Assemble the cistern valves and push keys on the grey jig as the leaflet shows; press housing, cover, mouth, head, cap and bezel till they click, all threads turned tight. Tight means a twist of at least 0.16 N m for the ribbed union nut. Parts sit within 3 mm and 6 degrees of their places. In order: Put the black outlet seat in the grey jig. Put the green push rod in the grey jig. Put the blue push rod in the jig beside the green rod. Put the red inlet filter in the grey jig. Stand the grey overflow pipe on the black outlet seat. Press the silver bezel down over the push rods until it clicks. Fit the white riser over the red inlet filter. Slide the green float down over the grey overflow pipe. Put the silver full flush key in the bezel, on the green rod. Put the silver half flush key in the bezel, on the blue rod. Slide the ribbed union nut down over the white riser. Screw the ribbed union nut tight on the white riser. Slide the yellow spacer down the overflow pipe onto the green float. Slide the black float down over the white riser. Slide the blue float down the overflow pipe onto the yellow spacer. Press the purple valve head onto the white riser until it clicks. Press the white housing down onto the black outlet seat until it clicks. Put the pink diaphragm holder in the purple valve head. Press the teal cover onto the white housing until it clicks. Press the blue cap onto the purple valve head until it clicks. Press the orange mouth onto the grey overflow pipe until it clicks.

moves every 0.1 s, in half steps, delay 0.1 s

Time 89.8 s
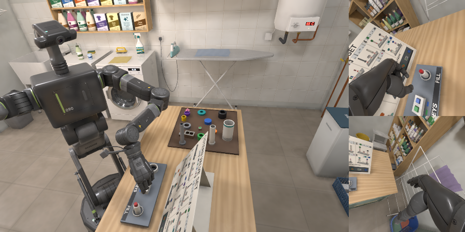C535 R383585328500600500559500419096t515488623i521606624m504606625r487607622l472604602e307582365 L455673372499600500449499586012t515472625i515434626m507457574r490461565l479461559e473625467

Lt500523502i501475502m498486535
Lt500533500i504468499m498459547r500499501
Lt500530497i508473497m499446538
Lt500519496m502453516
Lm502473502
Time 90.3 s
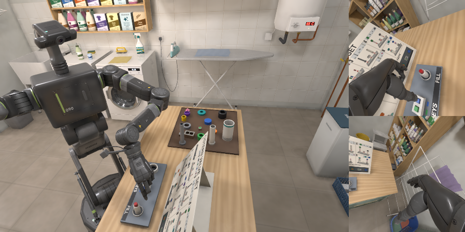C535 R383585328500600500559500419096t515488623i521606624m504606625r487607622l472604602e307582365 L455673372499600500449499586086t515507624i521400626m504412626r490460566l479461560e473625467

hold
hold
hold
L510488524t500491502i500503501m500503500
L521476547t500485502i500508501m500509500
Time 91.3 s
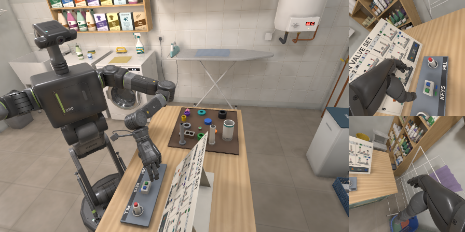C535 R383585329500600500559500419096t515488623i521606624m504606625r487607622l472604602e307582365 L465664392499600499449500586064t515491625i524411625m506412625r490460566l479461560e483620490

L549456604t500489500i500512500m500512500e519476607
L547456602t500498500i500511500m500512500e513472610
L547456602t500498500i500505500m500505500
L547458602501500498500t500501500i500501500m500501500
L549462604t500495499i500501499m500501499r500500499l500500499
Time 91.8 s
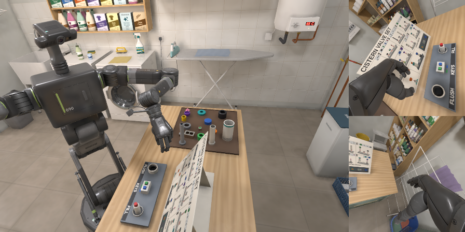C535 R383585329500600500559500419096t515488623i521606624m504606625r487607622l472604602e307582365 L477654418499600499449500586037t515479625i524427625m506427625r490460566l479461560e485614518

L549466606t500499500i500502500m500502500r499500500l501500500
L549474606t500498500m500502500
L549486606t501494499i500503500m500503500r500500498l500500498
L549498606t500499500i500501500m500501500r501500500l500501500
L548516605t500501500r500500501l500500501
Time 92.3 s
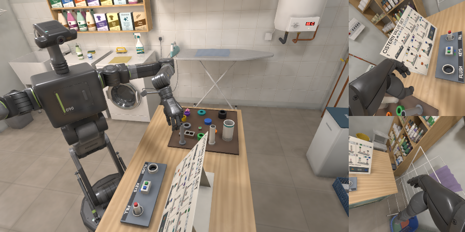C535 R383585329500600500559500419096t515488623i521606624m504606625r487607622l472604602e307582365 L490648444500600500449500586029t515474624i524430625m506430625r490460565l479461558e477609547

L545530599
L538540578
L523540551
L511528525
hold
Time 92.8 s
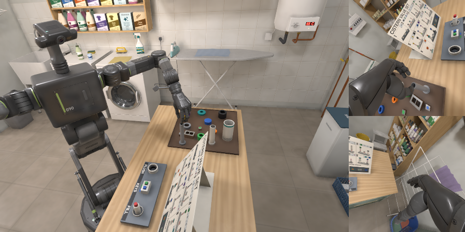C535 R383585329500600500559500419096t515488623i521606624m504606625r487607622l472604602e307582365 L499656464499600500449500586032t515477624i524430625m506430625r490460566l479461560e467605561

hold
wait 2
L497498500
hold
L496498499
hold
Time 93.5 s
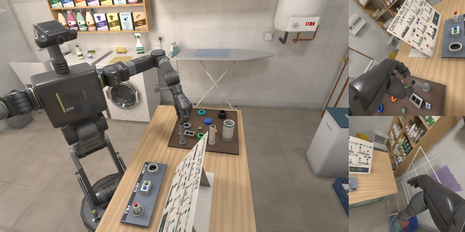C535 R383585329500600500559500419096t515488623i521606624m504606625r487607622l472604602e307582365 L499657464500600500449500586032t515477624i524430625m506430625r490460566l479461560e467605561

L497498498
hold
hold
hold
L497512500
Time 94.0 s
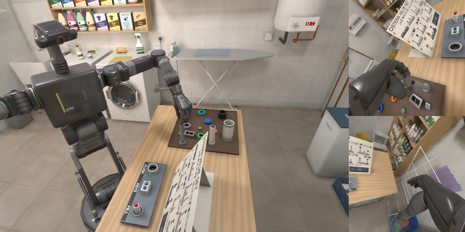C535 R383585329500600500559500419096t515488623i521606624m504606625r487607622l472604602e307582365 L499657464500600500449500586032t515477624i524430625m506430625r490460566l479461560e467605561

L497526500501500498500
L497540500
L498542499
L500538500
L500528500
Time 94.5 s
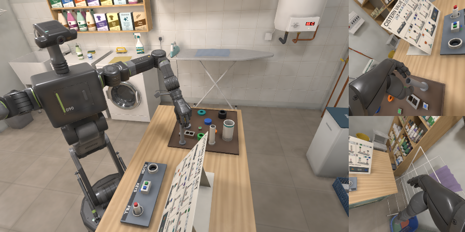C535 R383585329500600500559500419096t515488623i521606624m504606625r487607622l472604602e307582365 L499666464500600500449500586032t515477624i524430625m506430625r490460566l479461560e468605560

L497514500
L497504500
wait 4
L500496500
hold
L500496497
hold
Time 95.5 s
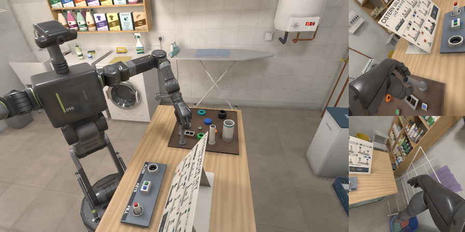C535 R383585329500600500559500419096t515488623i521606624m504606625r487607622l472604602e307582365 L499668464500600500449500586032t515477624i524430625m506430625r490460566l479461560e468605560

L498498499
hold
Lt500496500i500505500m500505500
hold
Lt500496500i500505500m500505500
Lt500496500i500505500m500505500
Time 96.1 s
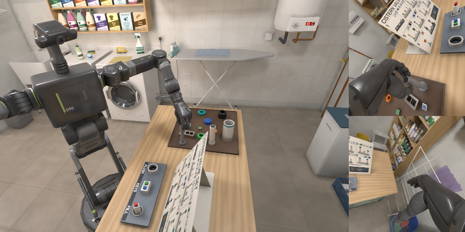C535 R383585329500600500559500419096t515488623i521606624m504606625r487607622l472604602e307582365 L499668464500600500449500586024t515473624i524434625m506434625r490460566l479461560e468605560

Li500505500m500505500
Lt500496500i500505500m500505500
L497486498t500499500i500505500m500505500
L495466497t500501500i500500499m500502500
L486444485t500493499i499503499m500502499r500500499l500500499
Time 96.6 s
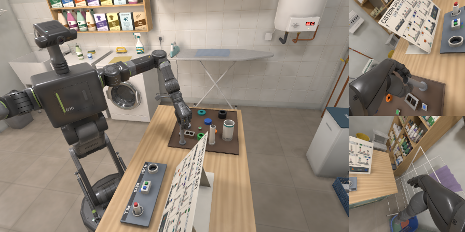C535 R383585329500600500559500419096t515488623i521606624m504606625r487607622l472604602e307582365 L499667464500600500449500586017t515472625i524439626m506440626r490460566l479461560e468605560

L469432464500502500500t501485496i499505498m500504497r500500497l500500497
L452430444500504500500t502481494i499508498m500506496l501500497
L442436429500504500500m500507496r500500497
L437446423500504500500i498510497m500509497r500500497l501499497
L435458419500504500500e546514418
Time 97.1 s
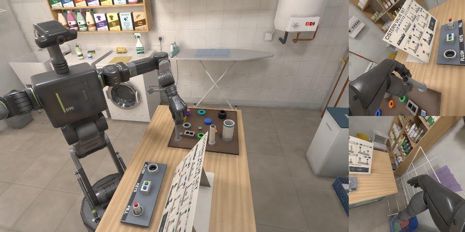C535 R383585329500600500559500419096t515488623i521606624m504606625r487607622l472604602e307582365 L490651452500600500450500587014t515468624i524439626m506439625r490460563l479461557e475608550

L430466416500504500500r500500497l500500498e545510406
L430474416m499509496r500499497l500500498e540508399
L428488415500504500500e535512392
L428500415i498509497r500499497l500499498e528512392
L432516420500504500500e518514392
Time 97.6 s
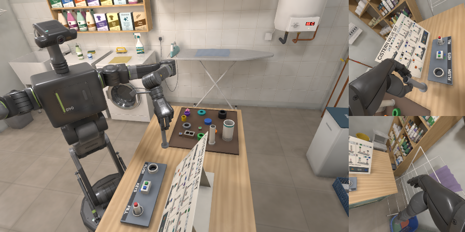C535 R383586329500600500559500419096t515488623i521606624m504606625r487607622l472604602e307583365 L473645430500600500453500588014t515469624i524440625m506440625r490459559l478460553e485611524

L436532425500504500500
L450544440500504500500r500499499l500499498
L466546461498504499500
L481534482
Lr500499499
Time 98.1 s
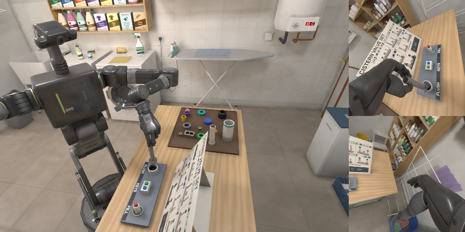C535 R383586328500600500559500419096t515488623i521606624m504606625r487607622l472604602e307583365 L461655415501600500456500590014t515469624i524440625m506441625r490458557l478458551e486616507

hold
hold
hold
hold
hold
hold
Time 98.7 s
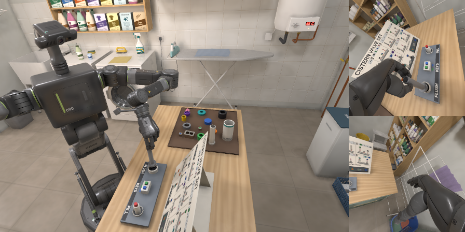C535 R383585329500600500559500419096t515488623i521606624m504606625r487607622l472604602e307583365 L460656415501600500456500590014t515469624i524440625m506441625r490457556l478458550e486617507

L499500504
hold
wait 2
L500504500497500500500
L500512500493500503500
L500518500
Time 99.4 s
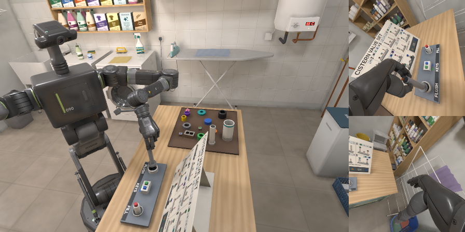C535 R383585329500600500559500419096t515488623i521606624m504606625r487607622l472604602e307583365 L460657415500600499456501590014t515469624i524440625m506441625r490457556l478458550e486617509

L499520502
L499520502
L499516502
L499510502
hold
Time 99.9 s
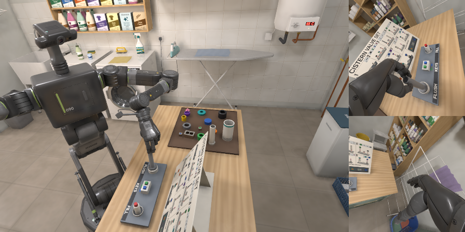C535 R383585329500600500559500419096t515488623i521606624m504606625r487607622l472604602e307583365 L460662415499600497456502590014t515469624i524440625m506441625r490457556l478458550e485620509

hold
hold
Lt500492498i499504499m500504498
Lt499500500i500501500m500501500
Lt500501500i500499500m500499500
L499494502t500501500i500498500m500498500
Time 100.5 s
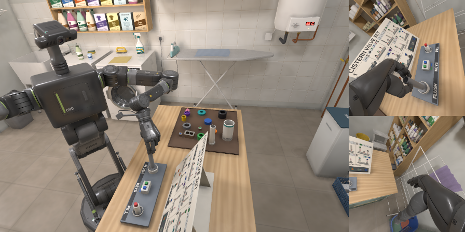C535 R383585329500600500559500419096t515488623i521606624m504606625r487607622l472604602e307583365 L460662415499600497456502590017t515471624i524439626m506440626r490457556l478458550e485620509

L499476502t500501500i500497500m500498500
L500454503500498500500t500502500i500497500m500497500
L504438508500486500500t500508500i500491500m500490500r500500503l500501503
L508434516500474500500t500513500i500486500m500485500r500501504e503468492
L517438527500466500500t500513500i500486500m500485500r500502507l501502506
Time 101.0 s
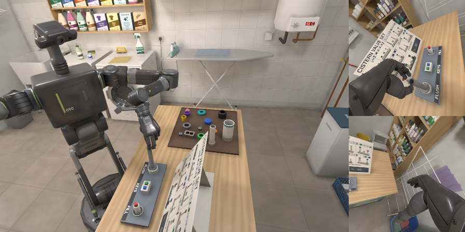C535 R383585329500600500559500419096t515488623i521606624m504606625r487607622l472604602e307582365 L462652416500600497448503586035t515479624i524429626m506429625r490458558l478459553e486615508

L529446538502462501500t500507500l501501503
L537458548502460501500t500503500r500499503
L542464555500460500500r500500502l500500502
L543476557502460501500r500500502
L546484560502460501500
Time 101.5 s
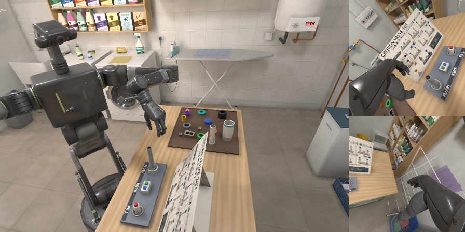C535 R383585329500600500559500419096t515488623i521606624m504606625r487607622l472604602e307582365 L471642427500600497423502563051t515486624i524420626m506420625r490459564l478460557e486610515

L546492560503460500500r500501501l500500502
L546500560501460498500r500501501
L544508559500460500500
L544512559500460500500l501501501
L543518557502460501500
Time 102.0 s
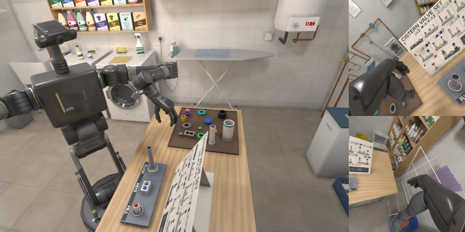C535 R383585329500600500559500419096t515488623i521606624m504606625r487607622l472604602e307582365 L483642442500600497405501532051t515486624i524420626m506420625r490460566l478461559e484610525

L542524555502462501500
L542528555502460501500
L541532553501460498500
L539536552501460498500
L537540551502460501500
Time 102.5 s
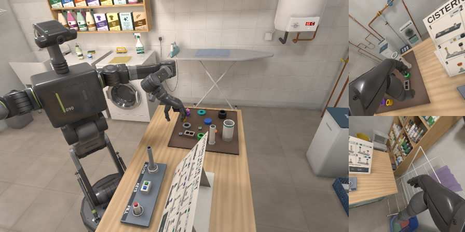C535 R383585329500600500559500419096t515488623i521606624m504606625r487607622l472604602e307582365 L493650456501600498400501498051t515486624i524420626m506420625r490460566l479461560e482612534

L534542549502460501500
L532544548500460500500e493502520
L532548545501460498500e496498512
L530548544501460498500e497502508
L527548539500460500500
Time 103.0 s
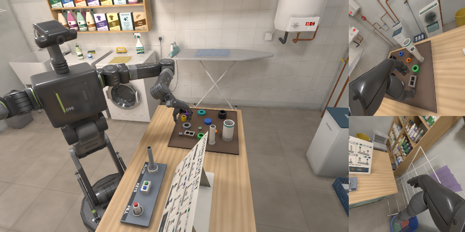C535 R383585329500600500559500419096t515488623i521606624m504606625r487607622l472604602e307583365 L502662467501600499407500464051t515486624i524420626m506420625r490460566l479461560e481612538

L523546536502460501500
L521544532502462501500
L518542530500462500500
L516540526500460500500
L514536522500460500500
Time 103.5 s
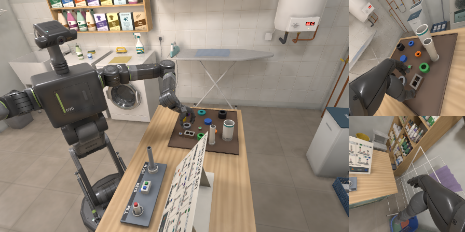C535 R383585329500600500559500419096t515488623i521606624m504606625r487607622l472604602e307583365 L508674476500600499425500434051t515486624i524420626m506420625r490460566l479461560e481615537

L512532518502460501500
L508530516502460501500
L506526512500460500500
L504522508501462498500
L501516506501466498500
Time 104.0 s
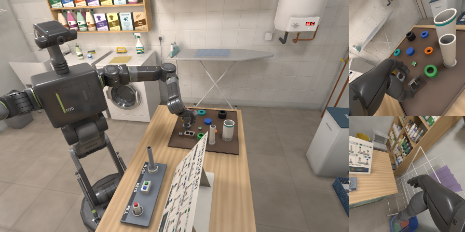C535 R384585329500600500559500419096t515488623i521606624m504606625r487607622l472604602e307583365 L511682479500600500452500413051t515486624i524420626m506420625r490460566l479461560e482619532

L498512503500474500500
L499504502500484500500
hold
hold
hold
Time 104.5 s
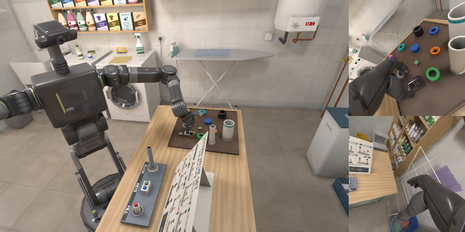C535 R383585329500600500559500419096t515488623i521606624m504606625r487607622l472604602e307583365 L511684479500600500463500407051t515486624i524420626m506420625r490460566l479461560e483620530

L497498500
hold
L496498499
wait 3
L496510502
L494526501
L494538501
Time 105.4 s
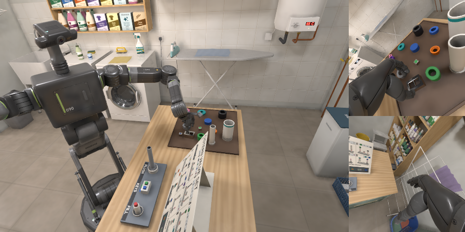C535 R383585329500600500559500419096t515488623i521606624m504606625r487607622l472604602e307583365 L510686479500600500463500407051t515486624i524420626m506420625r490460566l479461560e483621529

L497542500
L499538502
L499528502
L497514500
hold
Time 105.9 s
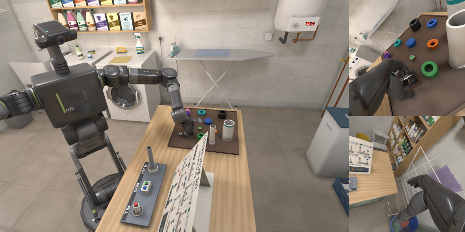C535 R384585329500600500559500419096t515488623i521606624m504606625r487607622l472604602e307583365 L510695479500600500463500407051t515486624i524420626m506420625r490460566l479461560e482624528

hold
hold
hold
L499496502
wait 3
Lt500495500i500505500m500505500
hold
Lt500495500i500506500m500505500
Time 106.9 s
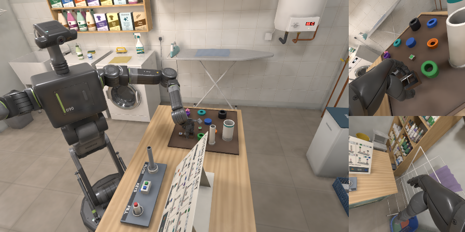C535 R383585329500600500559500419096t515488623i521606624m504606625r487607622l472604602e307583365 L510695479500600500463500407044t515483624i524424626m506424625r490460566l479461560e482624528

Lt500496500i500506500m500505500
Lt500496500i500506500m500505500
Lt500496500i500507500m500505500
Lt500499500i500502500m500501500
L498492499t501484497i499508498m500507498r500500499l500499499
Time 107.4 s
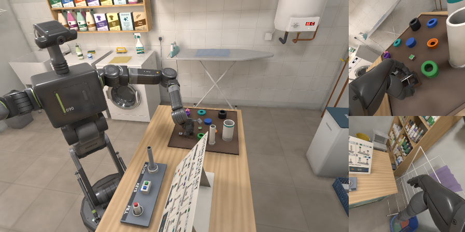C535 R383585329500600500559500419096t515488623i521606624m504606625r487607622l472604602e307583365 L510695479500600500463500407037t515481625i524430626m506429626r490460566l479461560e482624528

L498476499500502500500t503469490i498515495m500513494r500500497l500500497
L496454492500508500500t505458484i497521493m499519492
L485436470500520500500t505460484r500500497l501500497e506476492
L475428443500532500500t505460484i497523492m499520492r500500497l501499497e508482479
L465434421500536500500e510490458
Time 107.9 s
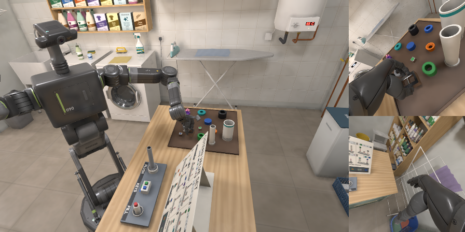C535 R384585329500600500559500419096t515488623i521606624m504606625r487607622l472604602e307582365 L508684473500600500451500413033t515478624i524430626m506430625r491460562l479461556e483621526

L461444411500536500500r500500497l500500498e511494444
L459450402500536500500r500500497l500500498e511486429
L459458402500536500500e509480425
L456464400500536500500e506476419
L455468401500536500500i497522493r499499498l500499498e502470418
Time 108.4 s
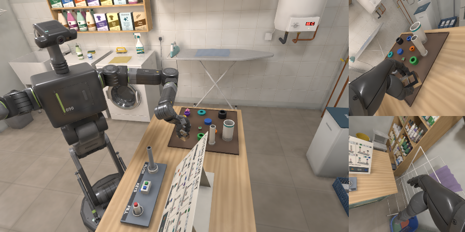C535 R383585329500600500559500419096t515488623i521606624m504606625r487607622l472604602e307582365 L498672449500600500427500432033t515478624i524430626m507430625r491460558l479460553e486617509

L453472400499536502500e499452416
L453476400499536502500e493442417
L449480400500538500500r500498499l500499499e487442415
L445484402498538499500e480460414
L441492404498538499500e476484419
